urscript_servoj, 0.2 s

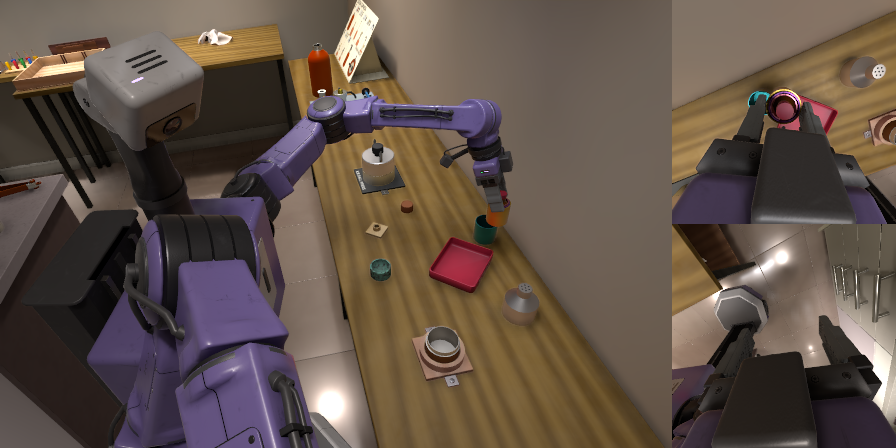R joints 160 -16 -62 108 53 -93 -38, 329 -491 290, 0 0 -100, 0 -100 0, 94. L joints 112 63 73 84 -54 -88 26, 610 376 164, 32 -12 -94, -34 -94 1, 49. Torso joints 685. Base. Camera 337 -438 800, -11 76 -65, 99 6 -9
servoj([2.7972, -0.2711, -1.0767, 1.8805, 0.9236, -1.6148, -0.6656]) # right
rq_move(0) # right
servoj([1.9580, 1.0909, 1.2752, 1.4669, -0.9489, -1.5347, 0.4586]) # left
rq_move(123) # left
set_torso([0.685])
set_base([0.000, 0.000, 0.0000])

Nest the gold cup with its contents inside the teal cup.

servoj([2.7967, -0.2702, -1.0773, 1.8806, 0.9230, -1.6134, -0.6669]) # right
servoj([1.9406, 1.1560, 1.2544, 1.4390, -0.9660, -1.5046, 0.3585]) # left
rq_move(143) # left
set_base([0.000, 0.000, 0.0004])
